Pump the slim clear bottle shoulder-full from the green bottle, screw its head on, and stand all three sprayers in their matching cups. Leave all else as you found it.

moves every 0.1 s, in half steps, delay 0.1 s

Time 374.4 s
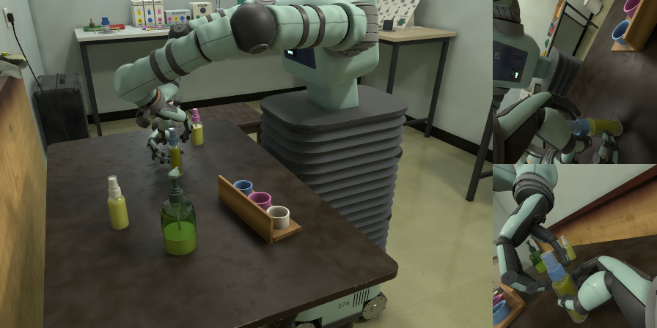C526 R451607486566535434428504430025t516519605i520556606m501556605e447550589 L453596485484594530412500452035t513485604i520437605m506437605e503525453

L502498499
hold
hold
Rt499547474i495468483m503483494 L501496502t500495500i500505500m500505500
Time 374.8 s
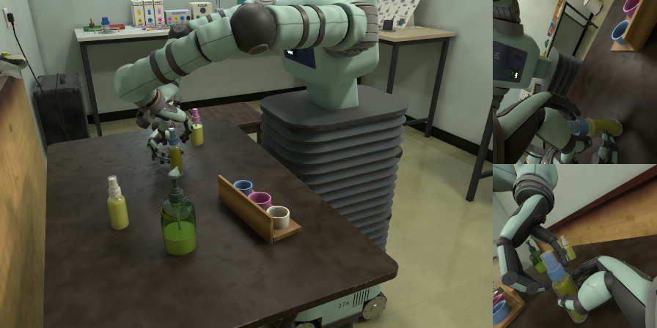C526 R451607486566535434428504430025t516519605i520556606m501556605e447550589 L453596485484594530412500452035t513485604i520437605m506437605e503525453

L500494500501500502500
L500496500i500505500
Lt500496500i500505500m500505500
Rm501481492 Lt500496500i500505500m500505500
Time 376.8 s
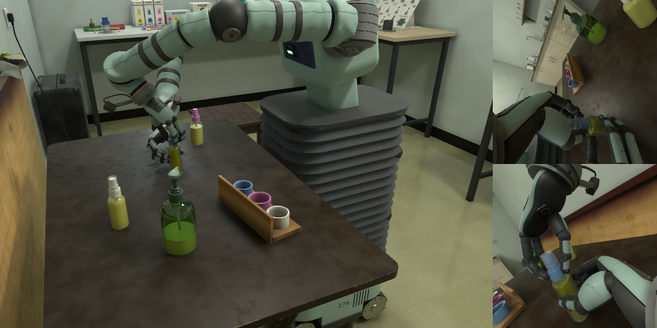C526 R451607486566535434428505431025t515519605i520556606m504557606e447550589 L452596485521594527420500560015t514475604i522446606m504448605e491524480

hold
L503498498500504500500
L502498499501524502500
L500498500501544502500
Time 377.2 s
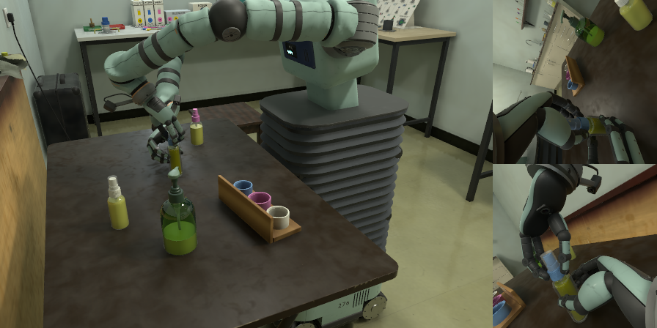C526 R451607485566535434428504430025t516519605i519556606m504557606e447550589 L452596485522594526423500564015t514475604i522446606m504449605e491523480

L500498503500554500500
L501498502500554500500t499474489i496517493
L500498500500534500500
Lm500509495
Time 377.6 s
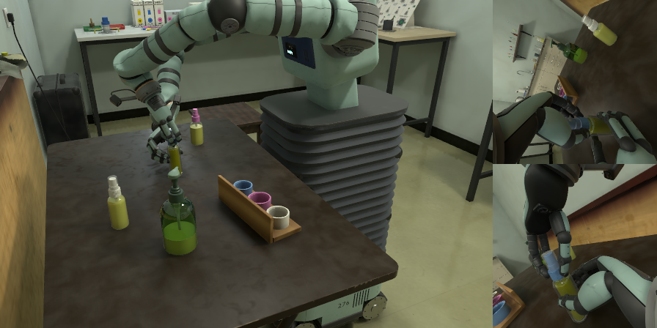C526 R451607486566535434428504431025t516519605i519556606m504557606e447550589 L452596485530594517449500586014t516475604i521446606m504450604e491519483

L502498499501502502500
hold
hold
L502498499500530500500t496474489i498518493
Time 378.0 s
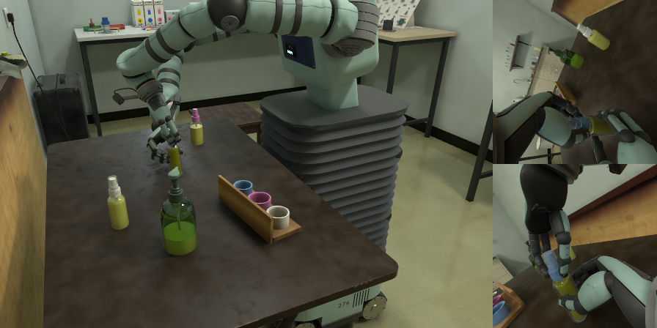C526 R451607486566535434428504431025t516519605i519556606m504557606e447550589 L452596485530594516453500588015t516475604i520445606m504450604e491518483

L500498500500554500500
L501498502500538500500
L500498500500514500500
Lt494474489m501509496
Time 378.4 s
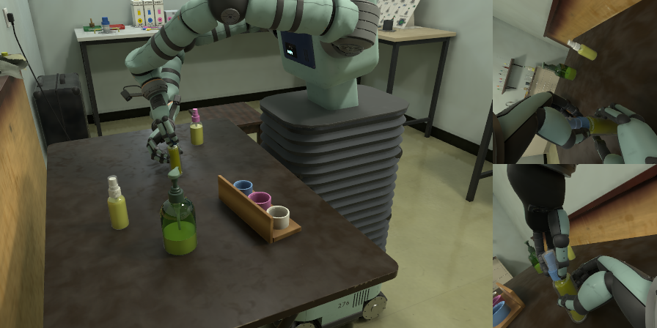C526 R451607486566535433428504431025t516519605i519556606m504557606e447550590 L452596485533594507477500597014t517475604i521446606m504450604e492515483

hold
L503498500501506502500
L503500500501530502500t493475489m500508496
L501500502500550500500e507476503
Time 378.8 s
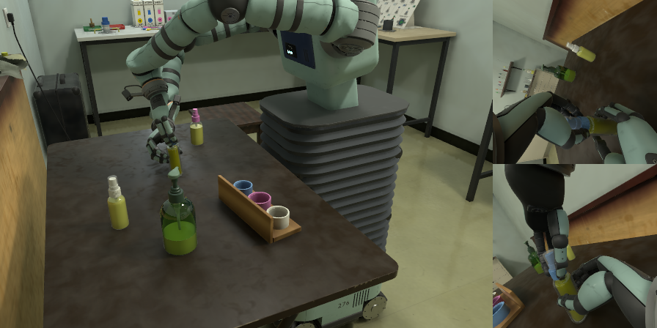C526 R450607486566535433428504431025t517519605i519557606m504557606e447550590 L452596485533594506482500598014t515475604i521445606m505451604e492513483

L501498502500538500500
Lt504478491i496521492m500504499
Lt511483493i497515495m499506497
Lm499507497
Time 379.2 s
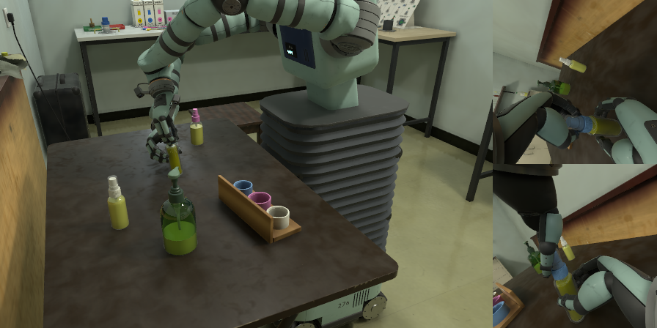C526 R450607486566535433428504431025t516519605i519557606m504557606e447550590 L452596485534594498504501600000t504463599i523451604m505455603e493510483

L500498503503502500500t510483493i494515494m499509496
Rt501545476i497465482m500480491 L500498503503508500500
L501500502502512499500i496517494
L501500502502508499500m500509495
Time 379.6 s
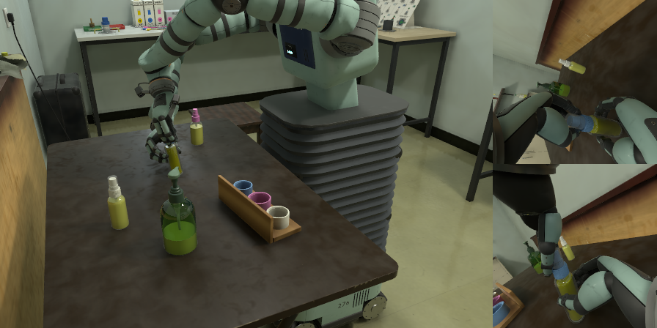C526 R450607486566535433428504431025t516520605i519557606m503557606e447549590 L452596485534594496508501600000t506463600i521450605m504456603e493509483

Lt509483492
L500500503503500500500t509482492i495518493
Lm501509495
L502498499500500500500
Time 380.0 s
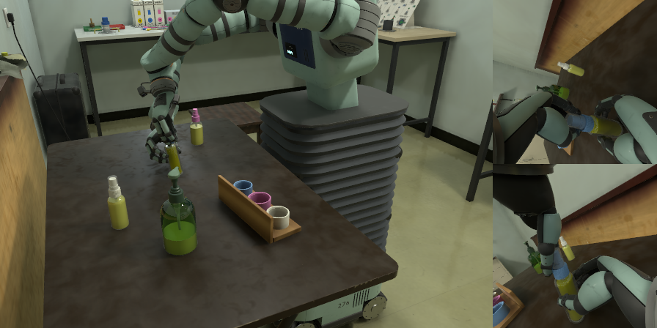C526 R450607486566535433428504431025t516520605i519557606m503557606e447549590 L452596485534594495511501599000t507463600i518451606m503456603e493509483

Lt508483492
Lt506482492m499510495
hold
Lt504485493m500509495
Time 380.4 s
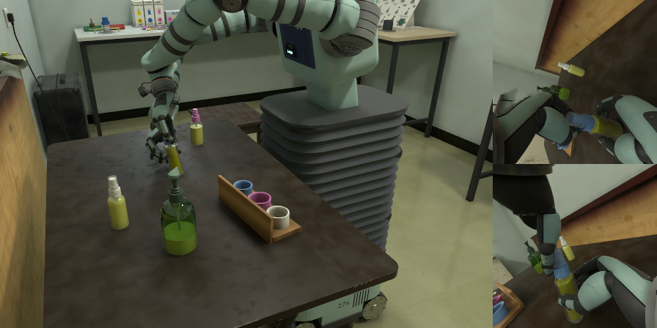C526 R450607486566535434428504431024t517520605i519557606m502557606e447549590 L452596484534594494512502599000t508462601i515455605m504455604e493509483

Lt502494498i501506498m502504498
Lt500502500i500499500m502500500
Lt500503500m500499500
Lt501503500i499498500m500498500
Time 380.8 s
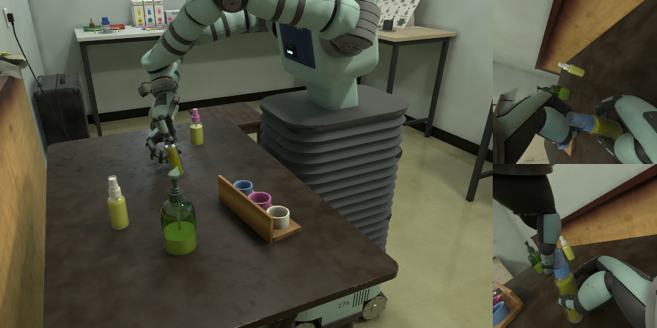C526 R450607486566535434428504431024t517520605i519557606m502556606e447549590 L452596484534594494512502599000t508462601i515454605m505454604e493509483

Rt500545476i497465481m502481491 Lt501503500i499498500m500498500
Lt502506501i500495500m500495500
Lt505516503i501489500m501488501
Lt508524503i503485500m501485501
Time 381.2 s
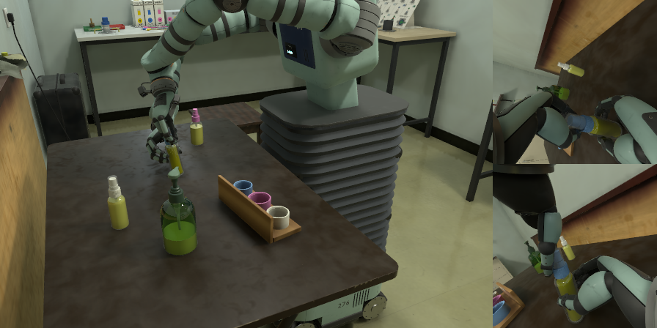C526 R450607486566535434428504431025t516520605i519557606m504557606e447550590 L452596484534594495512501599003t506466601i514451605m505451604e493509483

Lt510525502
Lt509519500m500493500
Lt502503501i503497500m500498500
Lt498495501
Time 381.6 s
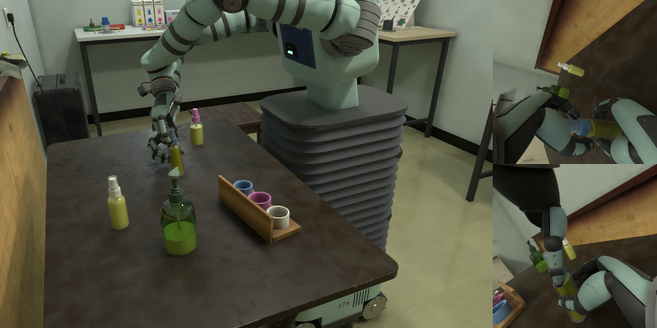C526 R451608486566535434428504430025t516519605i519556606m505556606e447550589 L452596484534594495511501599044t516493604i517436605m506436605e493509483

Lt497492501
hold
hold
hold
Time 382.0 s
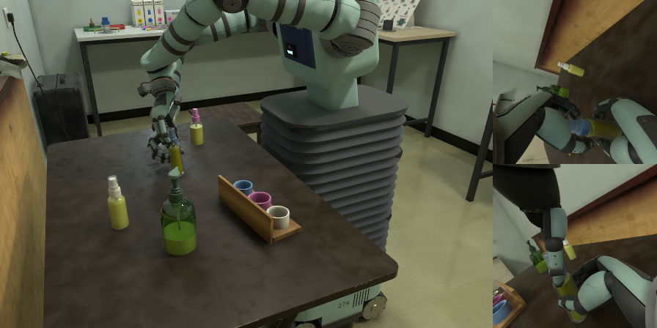C526 R451608486566535434428504430025t516519605i519556606m505556606e447550589 L452596485534594495511501599038t513487605i520436605m505436605e493509483

hold
hold
hold
L500498503
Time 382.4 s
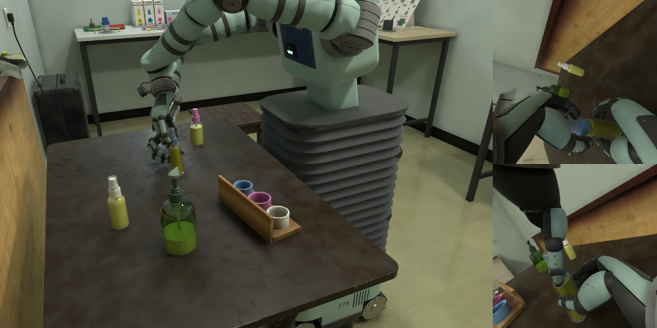C526 R451608486566535434428504430025t516519605i519556606m505556606e447550589 L452596485534594495511501599037t513486605i520436605m505436605e493509483

L498500504503500500500t500497500i500503500m500503500
L500500503t500495500i500505500m500505500
Lm500505500
Lt500495500i500505500m500505500
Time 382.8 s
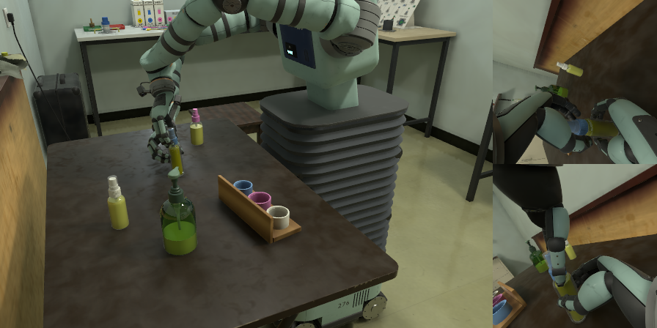C526 R451608486566535434428504430025t516519605i519556606m505556606e447550589 L451596485534594496511500599031t513483605i520439605m505439605e493510483

Lt500495500i500505500m500505500
Lt500495500i500505500m500505500
Lt500495500i500505500m500506500
Lt499495500i500505500m500501500
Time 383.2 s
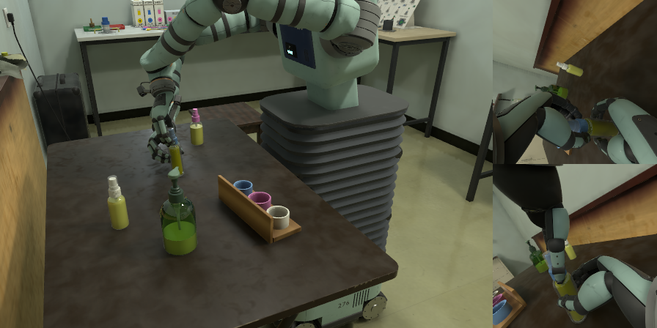C526 R451608486566535434428504430025t516519605i519556606m505556606e447550589 L451596485534594496511500599021t513478605i520445605m505445606e493510483

Lt499500500i500505500
Rt502547474i497467482 Lt500495498i500501499m500503498
Lt501490497i499503499m500506498
hold
